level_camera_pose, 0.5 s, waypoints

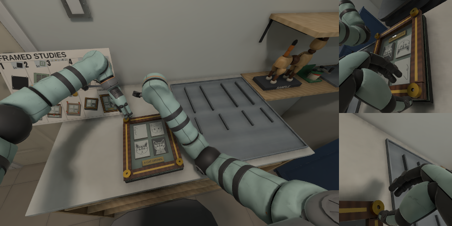R -5 423 391, -1 100 0, 44 1 90, 35, tips 12 15 104, 20 62 105, 5 63 106. L -181 422 352, 0 100 0, -75 0 66, 34, tips 12 -17 104, 20 -64 105, 5 -64 105. Base. Head -12 42. Camera 513, 2 76 65, 100 -3 0
R499606348499600500544501590035t500500500i500500500m500500500 L455606338500600500425500566034t500500500i500500500m500500500 B500500500 E500500

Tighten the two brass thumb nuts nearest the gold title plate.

R499605348500600500544500590034 L455605338500600500424500566035t500501500i499501500m500502501
